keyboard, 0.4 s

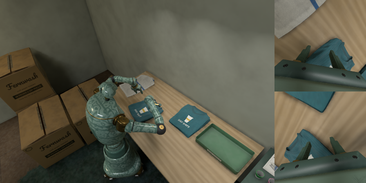R 1 1291 1089, 25 96 10, -14 14 -98, 64. L -165 1293 1401, 23 96 15, 90 -15 -40, 64. Base. Camera 1428, -10 67 74, 99 14 0

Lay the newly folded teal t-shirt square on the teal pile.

R> d14 f17 w29 q13 l4 L> d36 f17 s4 i4 e14 l2
